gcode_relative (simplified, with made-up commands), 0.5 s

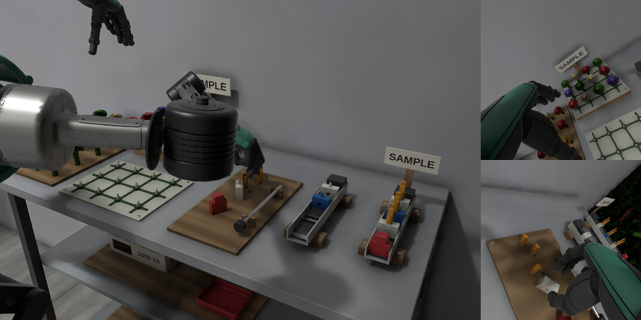R 516 -363 75, 0 0 -100, 50 -86 0, 35, tips 15 22 124, 24 72 126, 7 72 125, -10 40 66, -21 39 59. L 494 -55 335, 0 0 -100, -100 0 0, 96, tips 15 12 123, 21 -106 124, 4 -106 125, -13 -107 122, -28 -104 102. Base. Camera -249 -764 514, 80 41 -43, 46 -89 -1

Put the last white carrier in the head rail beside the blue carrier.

T1 G91 G1 X-1.9 Y-3.1 Z-24.1 A0.5 B0.2 C0.0 S19.7
T1 M100 (thumb) 0.0 8.5 0.7
T1 M100 (index) 0.1 -10.3 0.1
T1 M100 (middle) 0.0 -8.8 0.9
